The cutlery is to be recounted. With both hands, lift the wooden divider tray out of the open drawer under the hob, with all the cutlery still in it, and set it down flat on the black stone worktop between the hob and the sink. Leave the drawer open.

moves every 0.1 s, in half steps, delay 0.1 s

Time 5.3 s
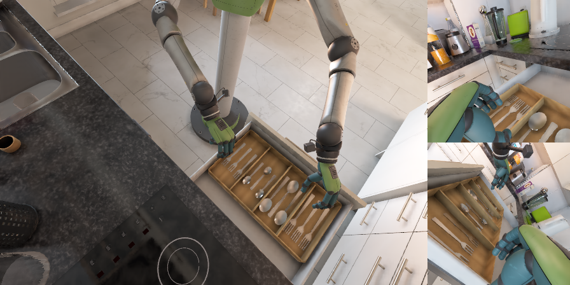C564 R520675327497593464571477434057t515488623i521560625m504560625r487560622l472562609e464621433 L594675285471589464459522588046t515483624i521423625m504422625r488422622l473420609e625624404

R498544494 L502542499
R500568494500498500500 L501562498500498500500i500504500m500504500r500505500
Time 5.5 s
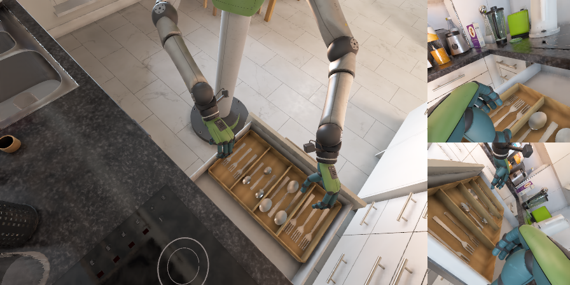C564 R519677327497593464571477434057t515488623i521560625m504560625r487560622l472562609e465622433 L594677285471589464459522588044t515483624i521424625m504423625r488423622l473420609e624624404

R500578494 L501574498t500497500i500504500m500504500r500505500l500504500
R499570496 L500566500t500497500i500504500m500504500r500505500l500504500
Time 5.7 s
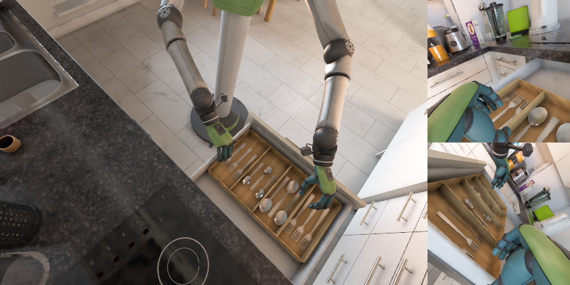C564 R520684326498593464572477434057t515488623i521560625m504560625r487560622l472562609e470625433 L595684285471589464458522588038t515479624i521427625m504426625r488427622l473423609e621627404

R499556498 L500552500i500504500m500504500r500505500l500504500
R498540501 L500536500t500497500i500504500m500504500r500505500l500504500
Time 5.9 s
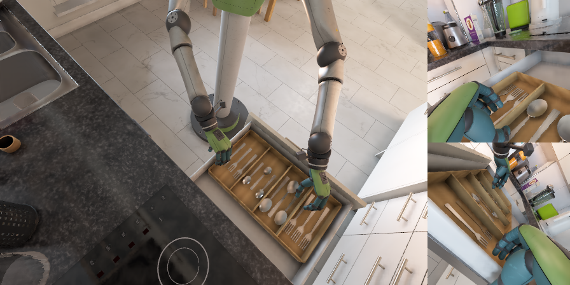C564 R519692326498593464572476434057t515488623i521560625m504560625r487560622l472562609e477628434 L595691285471589464458522588034t515478624i521429625m504429625r488430622l473426609e616630404

R501528502 L500524500t500497500i500504500m500504500r500505500l500504500
R498514501 Lt500497500i500504500m500504500r500505500l500505500
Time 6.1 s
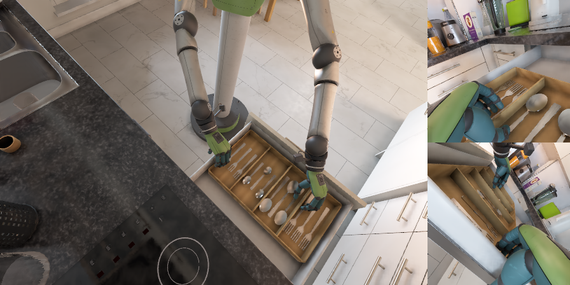C564 R519697326498593464572476434057t515488623i521560625m504560625r487560622l472562609e483629434 L595696285471589464458522588030t515476624i521432625m504431625r488433622l473428609e612631403

R499502502 L500504500t500497500i500504500m500504500r500505500l500505500
R495500504 Lt500497500i500499500m500504500r500505500l500505500
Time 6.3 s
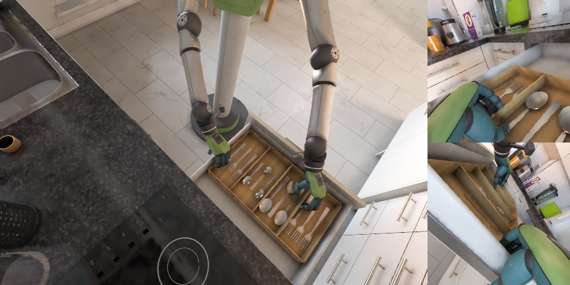C564 R519699326498593464572476435057t515488623i521559625m504560625r487560622l472562609e486629434 L595697285471589464458522588026t515474624i521433625m504433625r488436622l473431609e611631403

L498500501t500496500m500504500r500505500l500505500
R497500503 Lt500496500m500504500r500505500l500506500
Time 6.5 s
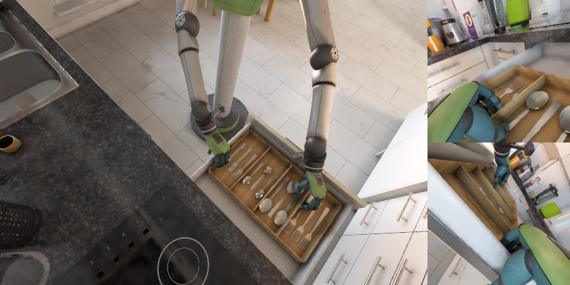C564 R519699327498593464572476434057t515488623i521560625m504560625r487560622l472562609e483630435 L595697285471589464458522588023t515473624i521434625m504436625r488439622l472434609e611631403

R497500503i501499500e481498499 Lt500496500m500504500r500505500l500506500
R495500504 Lt499496500m500504500r500505500l500506500
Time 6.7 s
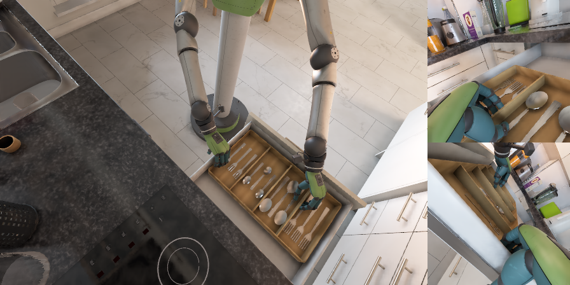C564 R519699327498593464572476434057t515488623i521560625m504560625r487560622l472562609e482630435 L595697285471589464458522588020t516470624i521433625m504438625r488442622l472437609e611631403

R495500504 Lt499496500m500504500r500505500l500506500
R493500506r500499499 L503500497t500496500m500505500l500506500
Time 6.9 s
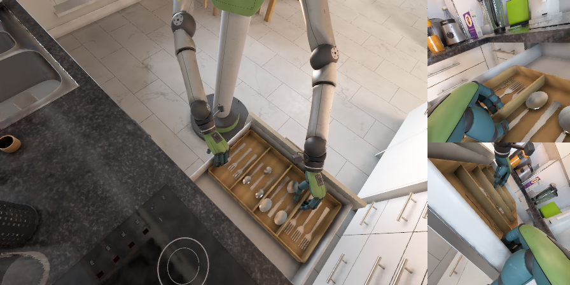C564 R518699327498593464572477434057t515488623i522559625m504560625r487561622l472562609e480630435 L595697285471589464458522588017t515468624i521432625m504440625r488445622l472441610e611631403

R488500510i499500500m501499500 L507500494t500496500m500499500
R486500510m501498499r501497498 L506498492t500496500
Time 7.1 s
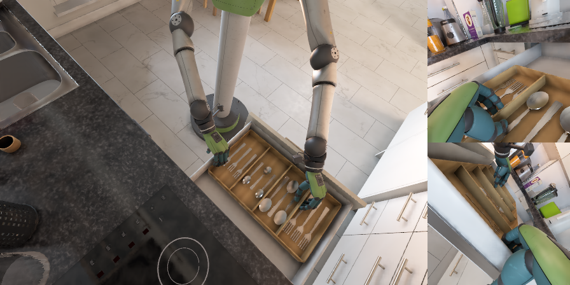C564 R518699328498593464572477435057t515488623i522560626m504560626r487561622l472562609e478630435 L595697285471589464458522588013t515466624i521432625m504443625r488448622l472445610e611631403

R484500511i498499499m501497499r501495498 L506498492t500498500m500497500
R488502508i498497499m500496498r501494498 Lt500490497i500504499m500504499r500494500l500494500
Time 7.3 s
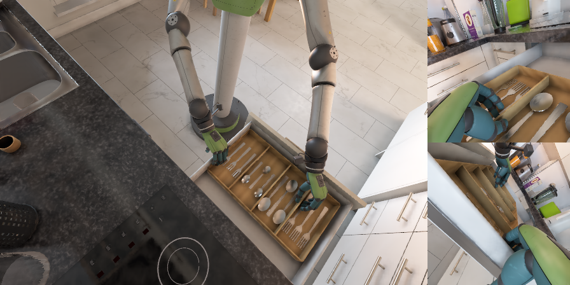C564 R517699329498593464572476435058t515488623i521561626m504561626r487562622l472562609e474631436 L595697284471589464458522588014t516466625i521432625m504442625r488449622l472447610e609631402

Ri499495498m500494497r501491497 Lt501476490i500511497m500508497
Ri500492498m499491496r501488497 Lt503463483i499517495m500511496
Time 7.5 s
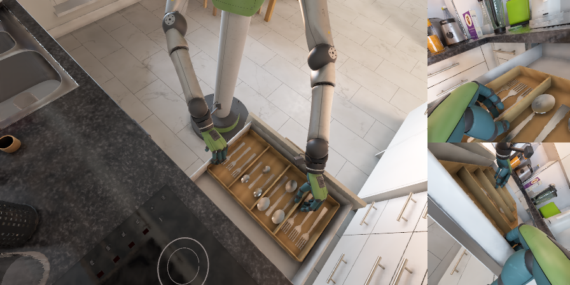C564 R516699330498593464572476435060t515488623i520562626m505562626r488563622l472562609e472631436 L595697283471589464458522588016t517468626i521433625m504442625r488448622l472446610e608630401

Ri501489497m499489495r501488496 Lt503462480i499515494m500509496
R488502502i501488496m500487494r500487496 Lt502467482i500510496r500501500l500501500
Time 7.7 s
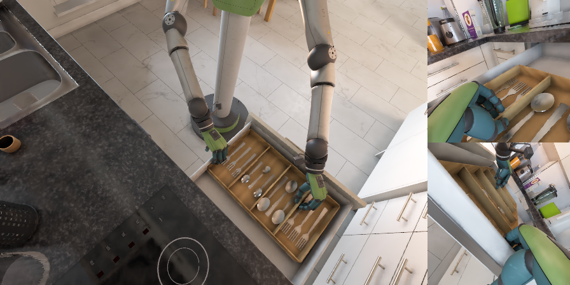C564 R517699330498593464572476435059t515488623i520562626m504562626r488562622l472562609e472631436 L595698284471589465458521588001t518462623i521443623m504448623r488443622l472442610e608630401

Ri501486495m501487493r500487494 Lm501505498r500503499
R482502503i500486495m502486493r501487494 L513494496t501468483i500509497
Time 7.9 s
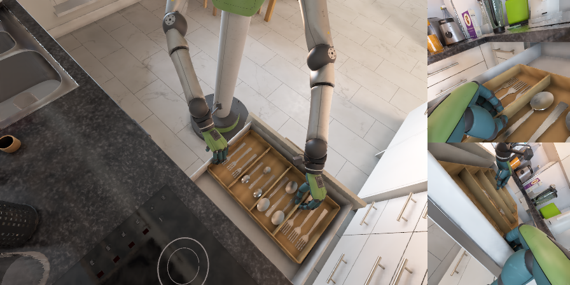C564 R517698330498593464572476435058t515488623i521560626m503560626r487561622l472562609e472631436 L595698284471589465458521588000t519460623i521444622m504450622r488443622l472442610e607630401

R479500506i500486495 L517492495
R479486506i498486495r502489495 L515476495r500501500
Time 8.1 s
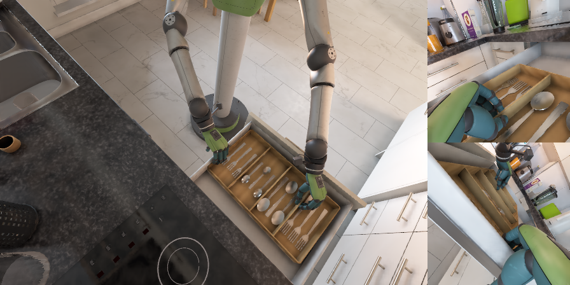C564 R517698330499593464572476435057t515488623i522560626m503560625r486560622l472562609e472631436 L595698283471589465459521588000t519460623i521444622m505450622r488444621l472442610e607630401

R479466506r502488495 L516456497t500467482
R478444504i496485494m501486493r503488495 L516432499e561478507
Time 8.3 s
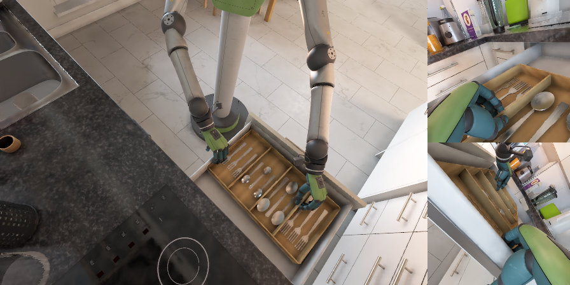C564 R517697330499593464572476435058t515488623i523561626m504561626r487561622l472562609e470631436 L595697283471589465459521589000t519461623i521444623m505450623r488445621l472442610e608630401

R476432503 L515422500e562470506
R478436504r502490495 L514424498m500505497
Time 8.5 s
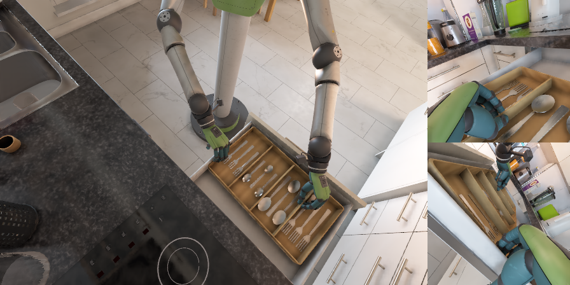C564 R517691330499593464572476435058t515488623i521561626m504561626r488559621l472562609e466628435 L595691283471589465459521589000t520460623i521444623m505450623r488445621l472442610e614628402

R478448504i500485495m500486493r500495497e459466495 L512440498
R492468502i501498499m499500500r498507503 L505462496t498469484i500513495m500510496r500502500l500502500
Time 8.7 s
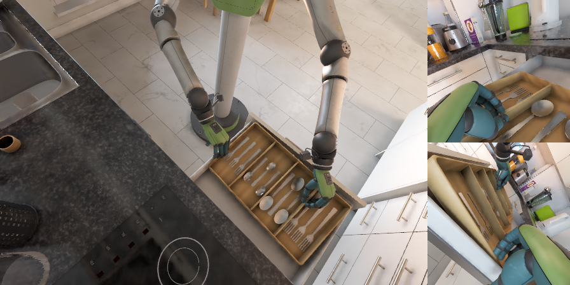C564 R515684330498593464572477435050t515488623i519553623m505552622r490550618l472562609e461624435 L596684283471589465458522588000t520458623i521443623m505448624r488445621l472442610e619625402

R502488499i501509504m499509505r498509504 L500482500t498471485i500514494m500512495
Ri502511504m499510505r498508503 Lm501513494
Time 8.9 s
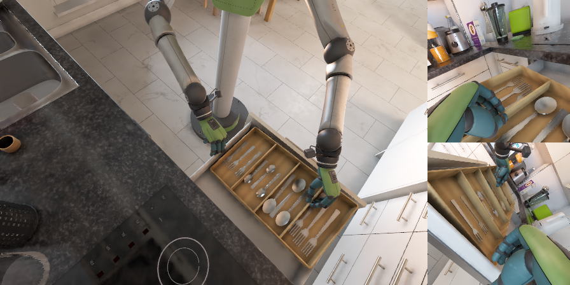C564 R514680331497593464572477434045t515488623i519548621m505548620r489552618l472562609e458621434 L597680283471589464458522588000t520457622i521442623m504447624r488445621l472443610e621624403

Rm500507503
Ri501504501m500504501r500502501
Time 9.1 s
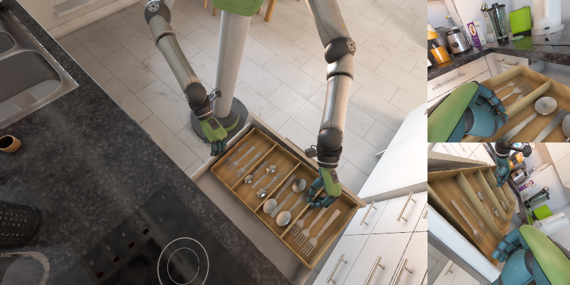C564 R514680331498593464572477434054t515488623i521557625m504557624r488559621l472562609e458621434 L597679283471589464458522588000t520457623i522442623m506447625r488447621l472444610e621624403

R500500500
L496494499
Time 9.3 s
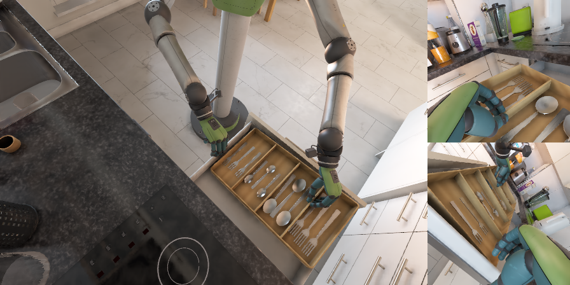C564 R514680331498593464572477434056t515488623i521559625m504559625r487560621l472562609e458621434 L597679283471589464458522588000t521458623i522443623m508447625r488447621l472444609e621624403

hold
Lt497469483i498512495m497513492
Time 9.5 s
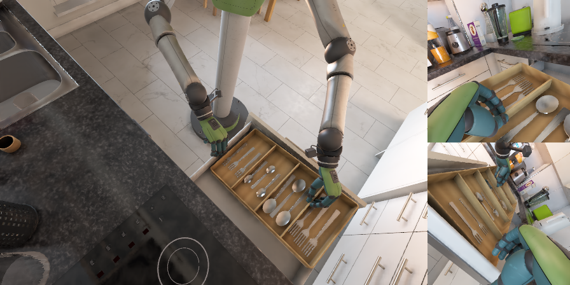C564 R514680331498593464572477434057t515488623i521559625m504559625r488560622l472562609e458621434 L597679283471589464458522588000t521458624i522443623m508447625r488447621l472444609e621624403

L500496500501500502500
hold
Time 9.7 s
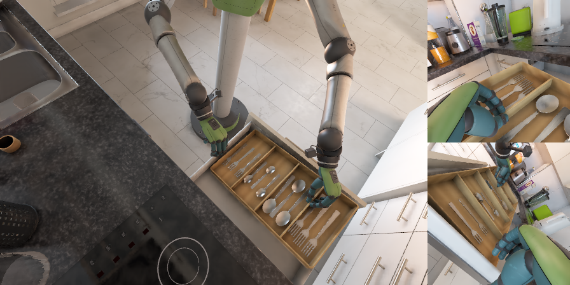C564 R514680331498593464572477434057t515488623i521559625m504560625r488560622l472562609e458621434 L596679283471589464458522588000t521458624i522443623m507447625r488447621l472444609e621624403

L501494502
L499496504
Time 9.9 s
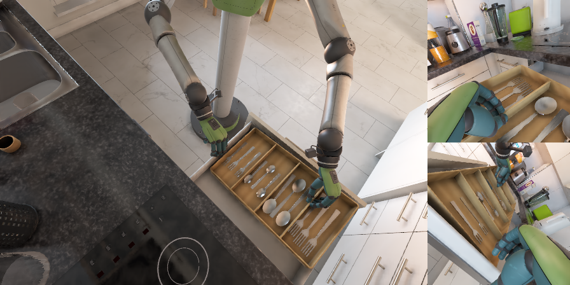C564 R514680331498593464572477434057t515488623i521559625m504560625r488560622l472562609e458621434 L596679282471589464458522588000t519458623i520443623m505447625r488447621l472444609e621624403

L500500508500498500500
L500504515500496500500
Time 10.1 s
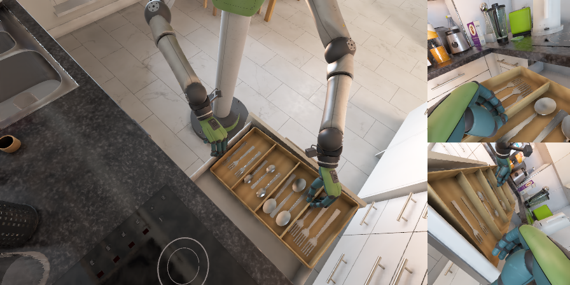C564 R514680331498593464572477434057t515488623i521559625m504560625r488560622l472562609e458621434 L596679283471589464458522588000t519458623i520443623m505447625r488447621l472444609e622624403

L501506516500494500500
L502512514500494500500
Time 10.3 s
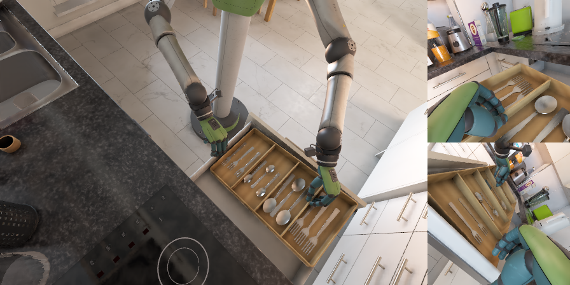C564 R514680331498593464572477434057t515488623i521559625m504560625r488560622l472562609e458621434 L596680284471589464457522588000t519458623i520443623m505447625r488447621l472444609e623625404

L502518512t498471484m500514492
L500524508
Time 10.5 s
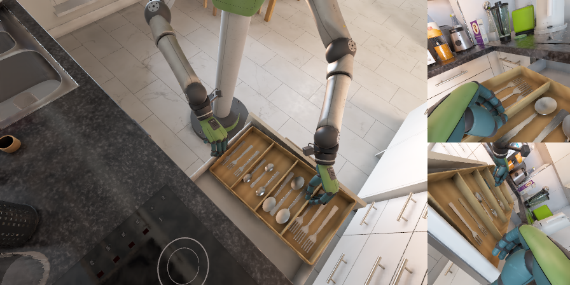C564 R514680331498593464572477434057t515488623i521559625m504560625r488560622l472562609e458621434 L597681286472589463455522586000t519457623i520442623m505447625r488447621l472444609e624626405

L499528504
L500534500
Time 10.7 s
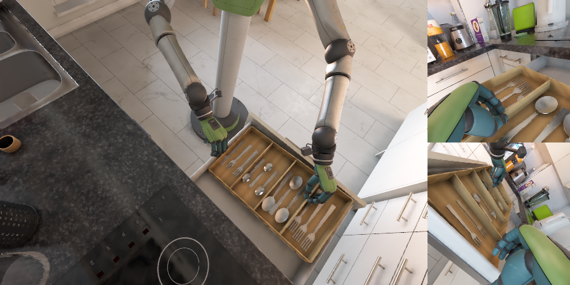C564 R514680331498593464572477434057t515488623i521559625m504560625r488560622l472562609e458621434 L597684287472589463455522586000t520458623i520443623m508447625r488447621l472444609e623627405

L499532498
L499526498m497515491
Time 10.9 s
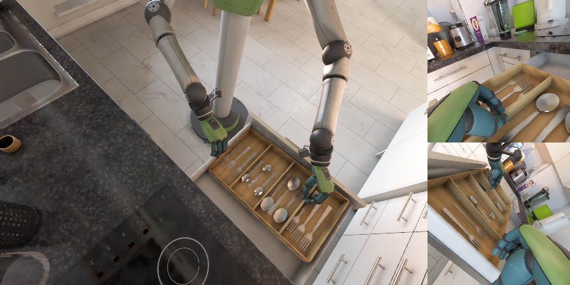C564 R514680331498593464572477434057t515488623i521559625m504560625r488560622l472562609e458621434 L597688287472589463455522586000t520458623i521443623m508447625r488447621l472444609e621629405

L501522498
L499516498
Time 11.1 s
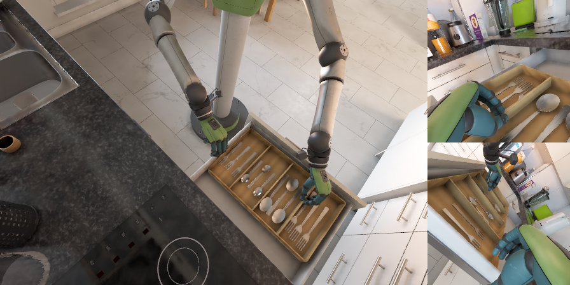C564 R514680331498593464572477434057t515488623i521559625m504560625r488560622l472562609e458621434 L597692286472589463454522586000t520458623i520443623m507447625r488447621l472444609e619630405

L500508500
hold
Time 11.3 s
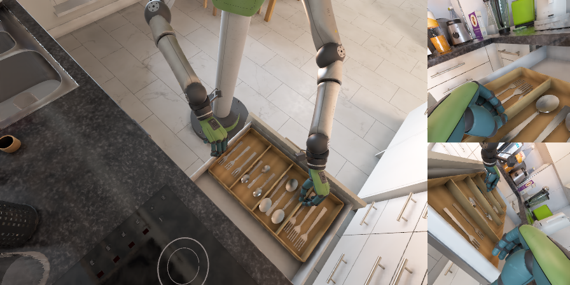C564 R514680331498593464572477434057t515488623i521559625m504560625r488560622l472562609e458621434 L597694286472589463454522586000t519457623i520442624m503448624r488447621l472444609e617631405

L502498499
hold
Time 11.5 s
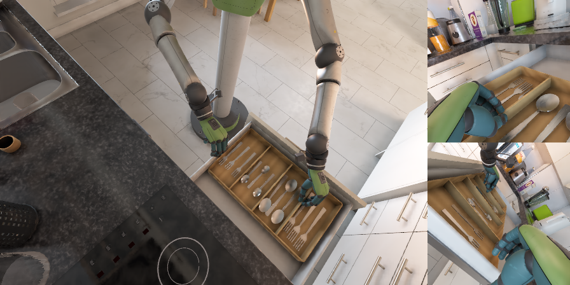C564 R514680331498593464572477434057t515488623i521559625m504560625r488560622l472562609e458621434 L597695286472589463454522586000t519457623i520442624m503448624r488447621l472444609e616631404

hold
Lt497472485i501514494m502513492
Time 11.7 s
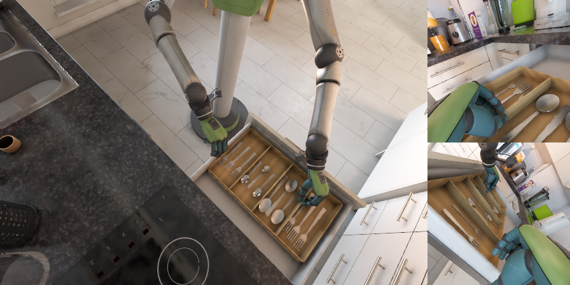C564 R514680331498593464572477434057t515488623i521559625m504560625r488560622l472562609e458621434 L597695286472589463454522586000t519457623i520442624m503448624r488447621l472444609e616631404

hold
L502496501
L502496501
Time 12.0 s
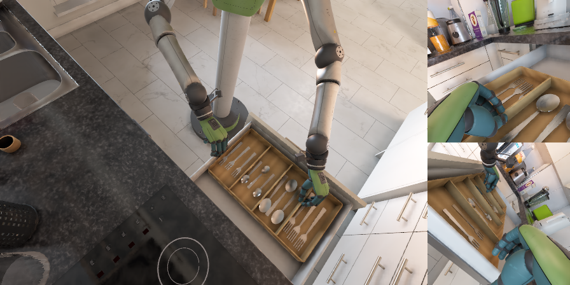C564 R514680331498593464572477434057t515488623i521559625m504560625r488560622l472562609e458621434 L597695286472589463454522586000t519457623i522442624m503448624r488447621l472444609e616631404

L502496501
hold
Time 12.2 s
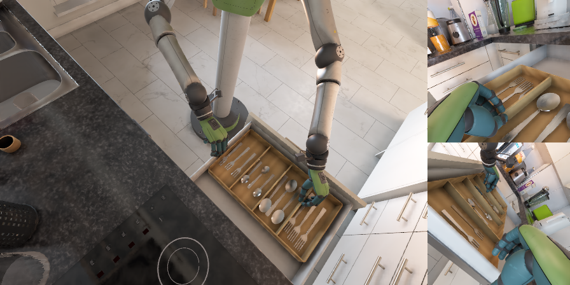C564 R514680331498593464572477434057t515488623i521559625m504560625r488560622l472562609e458621434 L597695286472589463454522586000t520457623i522442624m503448624r488447621l472444609e616631404

hold
Rt500510501i500518500m500518500r500518500l500518500 L500500500t497485494i499507498m501507496
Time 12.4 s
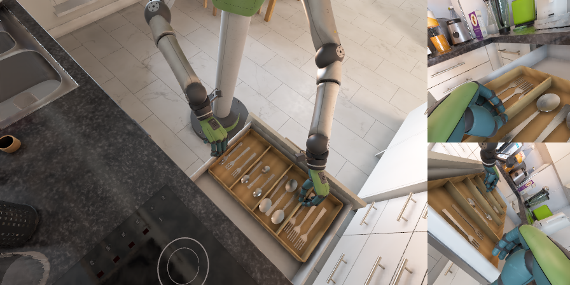C564 R514680331498593464572477434057t515488623i521559625m504560625r488560622l472562609e458621434 L597695286472589463454522586000t520457623i522442624m503449624r488447621l472444609e616631404

Rt500516501 Lt500501500i500501500m500501500
Rt500515501 Li500499500m500499500r500499500l500499500
